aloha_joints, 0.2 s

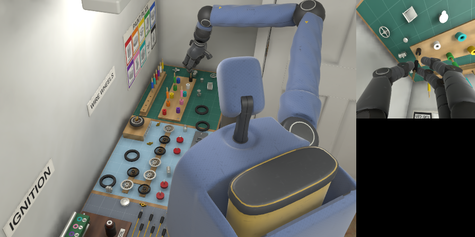R joints 118 44 -124 95 -62 3 32, 916 -360 103, 34 -1 -94, -29 95 -12, 9, tips 0 -14 176, 15 22 178, -15 12 179. Torso joints 559. Base. Camera -551 519 1249, 66 -36 -66, -47 -88 1
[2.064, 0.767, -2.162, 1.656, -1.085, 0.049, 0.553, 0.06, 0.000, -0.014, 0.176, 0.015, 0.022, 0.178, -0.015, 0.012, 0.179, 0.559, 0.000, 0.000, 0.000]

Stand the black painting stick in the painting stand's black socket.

[2.062, 0.768, -2.162, 1.656, -1.083, 0.046, 0.552, 0.00, 0.000, -0.011, 0.176, 0.015, 0.022, 0.178, -0.015, 0.008, 0.178, 0.559, 0.000, 0.000, 0.000]
